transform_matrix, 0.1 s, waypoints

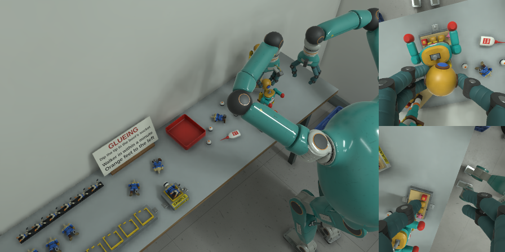R 397 -13 240, 0 -2 -100, -88 -47 1, 58, tips 0 -38 146, 12 37 146, -12 37 147. L 459 147 243, 0 0 -100, 13 99 0, 36, tips 0 27 145, 12 -25 147, -12 -26 147. Base. Camera -356 1027 1475, 52 -31 -80, -54 -84 -3
right matrix: 0.468 -0.884 0.000 0.397 -0.883 -0.468 -0.016 -0.013 0.014 0.008 -1.000 0.240; gripper: 0.058; thumb: 0.000 -0.038 0.146; index: 0.012 0.037 0.146; middle: -0.012 0.037 0.147
left matrix: -0.991 0.131 -0.004 0.459 0.131 0.991 -0.002 0.147 0.004 -0.002 -1.000 0.243; gripper: 0.036; thumb: 0.000 0.027 0.145; index: 0.012 -0.025 0.147; middle: -0.012 -0.026 0.147
base: 0.000 0.000 0.000

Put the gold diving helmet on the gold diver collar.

right matrix: 0.469 -0.883 0.000 0.397 -0.883 -0.469 -0.015 -0.012 0.014 0.008 -1.000 0.240; index: 0.012 0.036 0.146; middle: -0.012 0.036 0.147
left matrix: -0.993 0.116 0.016 0.439 0.116 0.993 -0.013 0.140 -0.018 -0.011 -1.000 0.237; gripper: 0.022; thumb: 0.000 0.020 0.144; index: 0.012 -0.020 0.146; middle: -0.012 -0.020 0.146
base: -0.001 0.000 0.000
